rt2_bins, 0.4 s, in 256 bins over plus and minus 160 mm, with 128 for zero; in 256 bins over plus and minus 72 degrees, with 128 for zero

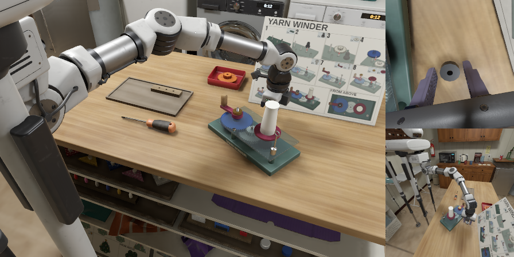R 780 -384 835, 0 1 -100, 98 -22 0, 42. Base. Camera -60 -451 1470, 71 29 -64, 37 -93 -1

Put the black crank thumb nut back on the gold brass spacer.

0 128 128 128 127 128 128 212 128 128 128
